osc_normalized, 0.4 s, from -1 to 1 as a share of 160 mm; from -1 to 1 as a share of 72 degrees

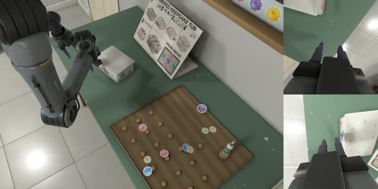R 306 4 112, 11 13 -99, 99 10 12, 29. L 284 160 123, 18 -3 -98, -98 -8 -18, 49. Base. Camera -53 -727 923, 41 43 -81, 71 -70 -1

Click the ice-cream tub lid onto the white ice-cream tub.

[0.046, -0.230, -0.101, 0.147, -0.169, -0.061, 0.73, 0.062, -0.076, -0.030, -0.036, -0.239, -0.104, 0.76, 0.000, 0.000, 0.000]
